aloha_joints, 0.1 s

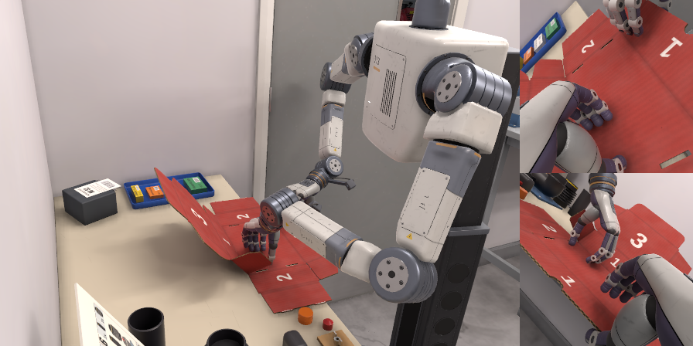R joints -11 69 -69 112 -107 -39 140, 255 -204 23, 43 34 -84, 66 51 54, 49, tips 15 14 124, 21 78 126, 4 78 125, -12 79 122, -28 80 109. L joints 20 20 -60 100 40 -58 -22, 364 -56 17, 1 0 -100, -19 98 0, 47, tips 15 -14 124, 21 -75 125, 4 -76 125, -12 -78 121, -27 -80 109. Torso joints 792. Base. Camera 581 950 710, -17 -90 -41, -98 17 4
[0.355, 0.343, -1.056, 1.751, 0.704, -1.015, -0.387, 0.48, 0.015, -0.014, 0.124, 0.021, -0.075, 0.125, 0.004, -0.076, 0.125, -0.012, -0.078, 0.121, -0.027, -0.080, 0.109, -0.185, 1.197, -1.211, 1.958, -1.868, -0.678, 2.443, 0.51, 0.015, 0.014, 0.124, 0.021, 0.078, 0.126, 0.004, 0.078, 0.125, -0.012, 0.079, 0.122, -0.028, 0.080, 0.109, 0.792, 0.000, 0.000, 0.000]

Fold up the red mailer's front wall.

[0.346, 0.344, -1.061, 1.723, 0.708, -0.993, -0.404, 0.49, 0.015, -0.016, 0.124, 0.021, -0.079, 0.126, 0.004, -0.078, 0.125, -0.012, -0.078, 0.121, -0.027, -0.080, 0.109, -0.203, 1.260, -1.145, 2.106, -1.596, -0.591, 2.218, 0.49, 0.015, 0.016, 0.125, 0.021, 0.078, 0.126, 0.004, 0.078, 0.125, -0.012, 0.079, 0.122, -0.028, 0.080, 0.110, 0.791, 0.000, 0.000, 0.000]
